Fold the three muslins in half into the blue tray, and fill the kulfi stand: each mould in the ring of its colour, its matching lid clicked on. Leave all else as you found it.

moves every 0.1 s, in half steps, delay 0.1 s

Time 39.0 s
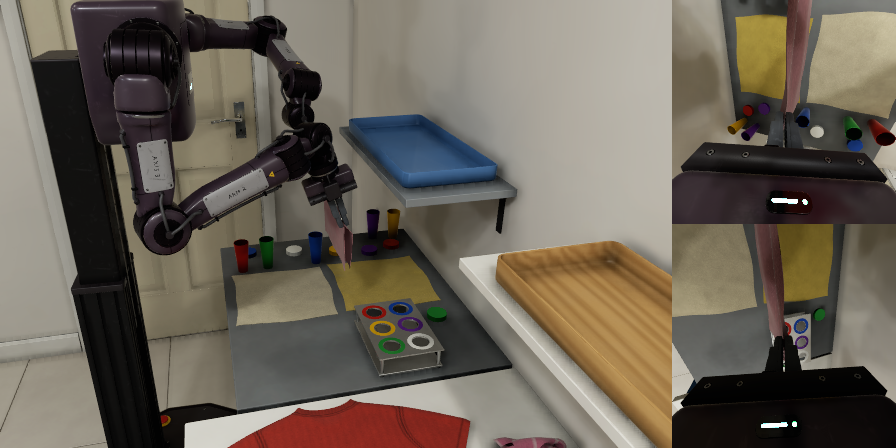C525 R504636544530595507593469520002e417611491 L493636594530595507407531480003e452544656

hold
hold
hold
hold
hold
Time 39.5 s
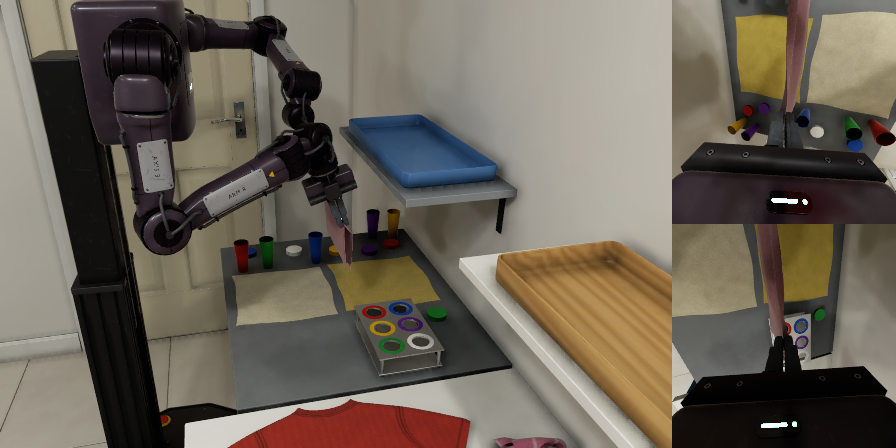C525 R504636544530595507593469520002e417611491 L493636594530595507407531480003e452544656

hold
hold
hold
hold
R500482500500500496500 L500482500501500497500
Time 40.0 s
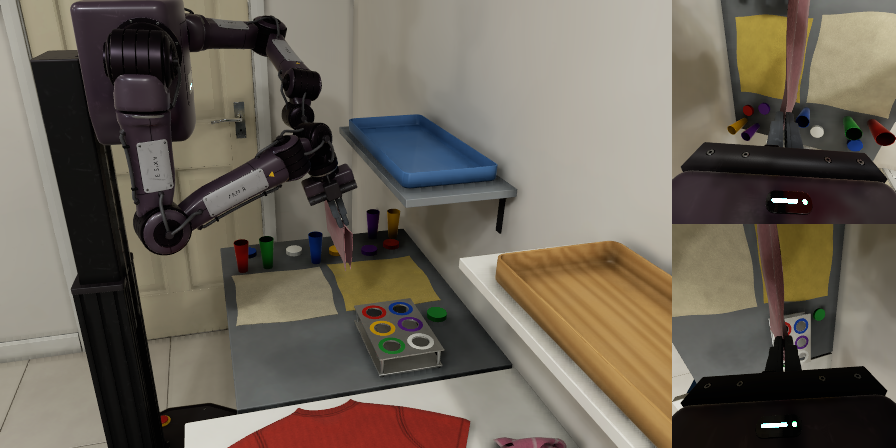C525 R504636544530595507593469520002e417611491 L493636594530595507407531480003e452544656

R503464501502500492500 L503464501502500492500
R504444500503500489500 L504444500503500486500e501470502
R506432499502500485500 L507430500504500484500e507438496
R509420499503500482500 L510418501506500482500e507412489
R512414500504500479500 L510414501505500481500e502402485
